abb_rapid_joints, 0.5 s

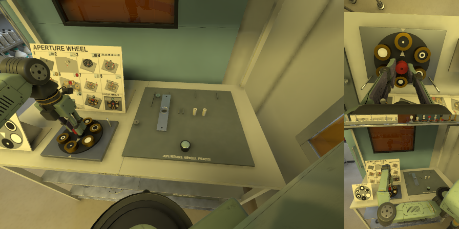R joints -69 98 79 104 79 98 -5, 693 135 873, 0 0 -100, 52 85 0, 27. Torso joints 582. Base. Camera 226 -38 1310, 59 -32 -74, -48 -88 0
MoveAbsJ [-68.8,98.4,79.1,103.6,79.0,98.3,-4.9], vmax, fine, tool0;
g_MoveTo 27.0;
Set_torso [581.7];
Set_base [0.0,0.0,0.0];

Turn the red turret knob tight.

MoveAbsJ [-69.0,99.1,79.6,103.7,78.4,97.7,59.5], vmax, fine, tool0;
g_MoveTo 17.2;
Set_torso [580.9];
Set_base [0.1,0.0,0.0];
